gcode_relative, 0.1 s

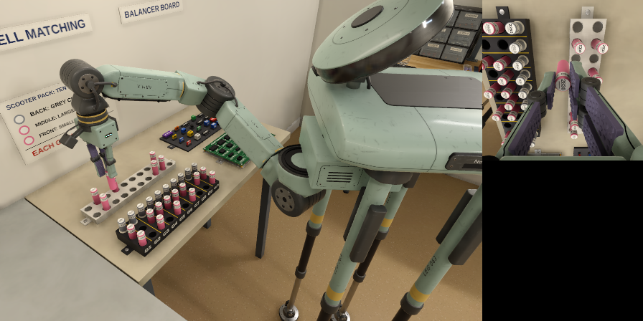R 727 -4 163, 0 0 -100, 85 -53 0, 16. Base. Camera 390 609 668, -1 -80 -60, -100 -2 4

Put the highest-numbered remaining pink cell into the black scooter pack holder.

G91 G1 X-12.5 Y11.0 Z0.1 A0.0 B0.0 C0.0 S11.7
